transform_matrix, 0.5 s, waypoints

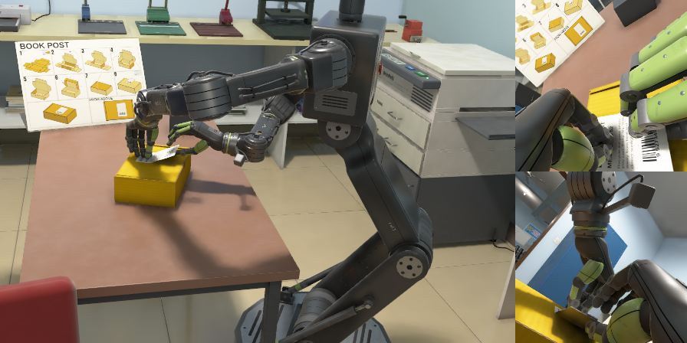R 440 154 115, 84 17 -52, 51 10 86, 16, tips 15 30 124, 20 61 125, 5 61 124, -13 59 121, -28 61 109. L 512 171 89, 4 -4 -100, -60 80 -6, 0, tips 13 -39 123, 22 -47 124, 5 -48 124, -12 -49 122, -28 -51 110. Base. Camera -146 1644 762, 21 -89 -40, -96 -26 8
right matrix: -0.194 0.508 0.839 0.440 0.981 0.099 0.167 0.154 0.001 0.856 -0.517 0.115; gripper: 0.016; thumb: 0.015 0.030 0.124; index: 0.020 0.061 0.125; middle: 0.005 0.061 0.124; ring: -0.013 0.059 0.121; little: -0.028 0.061 0.109
left matrix: -0.802 -0.597 0.039 0.512 -0.598 0.800 -0.042 0.171 -0.006 -0.057 -0.998 0.089; gripper: 0.000; thumb: 0.013 -0.039 0.123; index: 0.022 -0.047 0.124; middle: 0.005 -0.048 0.124; ring: -0.012 -0.049 0.122; little: -0.028 -0.051 0.110
base: 0.000 0.000 0.000

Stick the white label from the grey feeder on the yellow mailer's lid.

right matrix: -0.194 0.509 0.839 0.432 0.981 0.102 0.166 0.152 -0.001 0.855 -0.519 0.119; gripper: 0.029; thumb: 0.014 0.021 0.124; index: 0.021 0.066 0.126; middle: 0.004 0.066 0.125; ring: -0.013 0.066 0.121; little: -0.028 0.069 0.109
left matrix: -0.809 -0.587 0.037 0.511 -0.588 0.808 -0.042 0.172 -0.005 -0.056 -0.998 0.083; thumb: 0.016 -0.047 0.122; index: 0.021 -0.046 0.124; middle: 0.004 -0.048 0.124; ring: -0.012 -0.047 0.122; little: -0.028 -0.049 0.110
